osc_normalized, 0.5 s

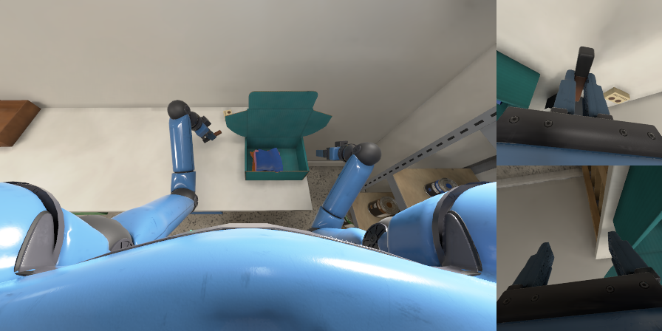R 482 -357 120, 54 5 -84, -9 100 0, 80. L 584 177 109, 23 -31 -92, 82 57 1, 16. Base. Head 0 63. Camera 94 0 752, 46 0 -89, 0 -100 0

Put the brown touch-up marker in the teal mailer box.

[0.000, 0.000, 0.000, 0.000, 0.000, 0.000, -0.71, -0.328, -0.071, 0.175, -0.027, -0.028, 0.416, 0.73, 0.000, 0.000, 0.000, 0.000, 0.000]
